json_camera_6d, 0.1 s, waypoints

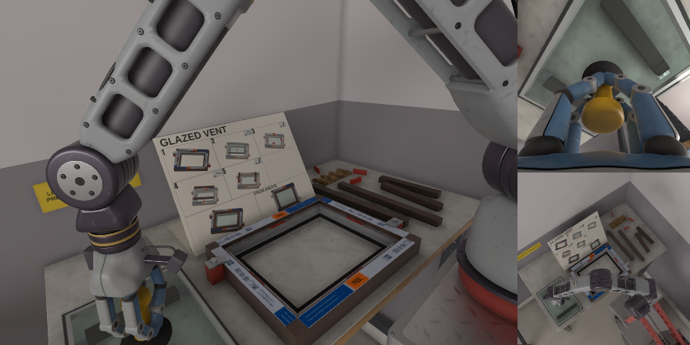R -176 228 427, 6 93 37, -14 38 -91, 0, tips 19 -4 145, 18 5 146, -18 4 146, -18 -5 146. Base. Camera 429, -6 -93 -37
{"arm": {"position": [-0.176, 0.228, 0.427], "rotation": [0.988, 0.001, -0.154, -0.143, 0.378, -0.915], "gripper": 0.000, "thumb": [0.019, -0.004, 0.145], "index": [0.018, 0.005, 0.146], "middle": [-0.018, 0.004, 0.146], "ring": [-0.018, -0.005, 0.146]}, "base": [0.000, 0.000, 0.000]}

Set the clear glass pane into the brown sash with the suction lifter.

{"arm": {"position": [-0.176, 0.215, 0.422], "rotation": [0.988, 0.002, -0.156, -0.145, 0.380, -0.913], "gripper": 0.000, "thumb": [0.018, 0.024, 0.126], "index": [0.018, -0.037, 0.112], "middle": [-0.018, -0.037, 0.112], "ring": [-0.018, 0.037, 0.113]}, "base": [-0.001, 0.000, 0.000]}
